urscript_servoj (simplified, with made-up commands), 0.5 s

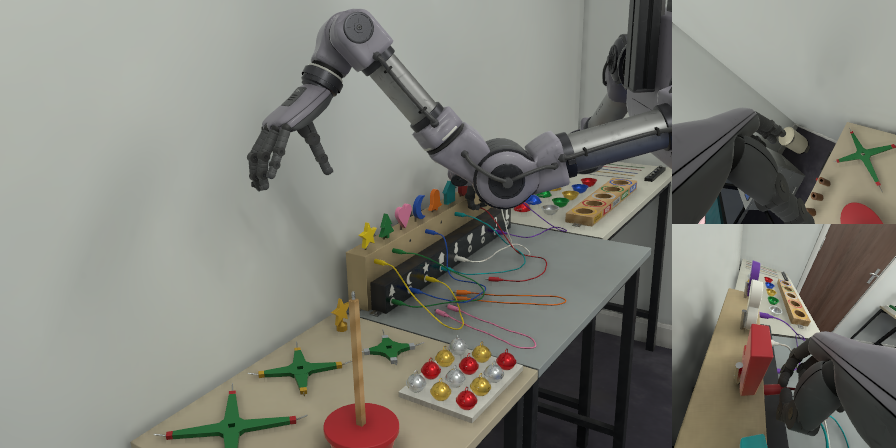R joints 3 43 77 13 -105 146, 315 -677 114, 13 -19 -97, -89 -46 -3, 0, tips 13 38 109, 21 52 111, 5 44 64, -12 42 57, -28 39 52. L joints 69 2 73 158 109 -166, 694 237 497, -6 9 -99, -86 -51 0, 96, tips 15 12 123, 26 -105 124, 5 -106 125, -16 -106 122, -40 -102 103. Torso joints 519. Base. Camera 517 1330 806, 10 -94 -34, -99 -8 -6
right: servoj([0.0504, 0.7494, 1.3392, 0.2268, -1.8354, 2.5499])
right: rq_move(255)
right: set_thumb([0.013, 0.038, 0.109])
right: set_index([0.021, 0.052, 0.111])
right: set_middle([0.005, 0.044, 0.064])
right: set_ring([-0.012, 0.042, 0.057])
right: set_little([-0.028, 0.039, 0.052])
left: servoj([1.2032, 0.0293, 1.2666, 2.7530, 1.9057, -2.8977])
left: rq_move(0)
left: set_thumb([0.015, 0.012, 0.123])
left: set_index([0.026, -0.105, 0.124])
left: set_middle([0.005, -0.106, 0.125])
left: set_ring([-0.016, -0.106, 0.122])
left: set_little([-0.040, -0.102, 0.103])
set_torso([0.519])
set_base([0.000, 0.000, 0.0000])

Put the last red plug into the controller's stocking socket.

right: servoj([-0.1383, 0.8255, 1.5606, 0.3245, -1.8483, 2.6612])
right: rq_move(237)
right: set_thumb([0.016, 0.030, 0.108])
right: set_index([0.022, 0.062, 0.109])
right: set_middle([0.005, 0.044, 0.074])
right: set_ring([-0.012, 0.040, 0.066])
right: set_little([-0.027, 0.038, 0.059])
set_base([0.000, 0.000, 0.0001])
